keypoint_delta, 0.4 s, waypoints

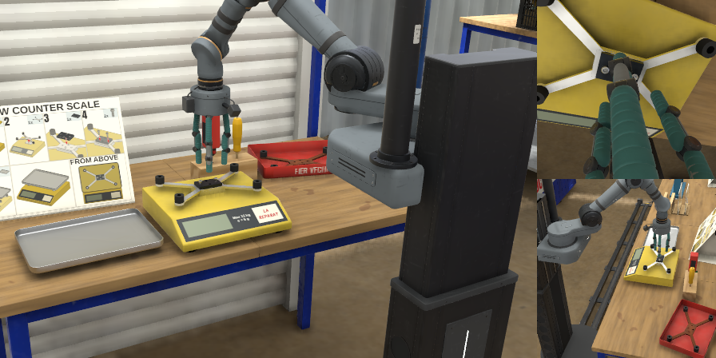R -131 615 1639, 0 100 1, 2 -1 100, 62. Base. Camera 768, 1 37 93, 100 -3 0

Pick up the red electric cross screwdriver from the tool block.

R500499500501500501501500501 B500502500
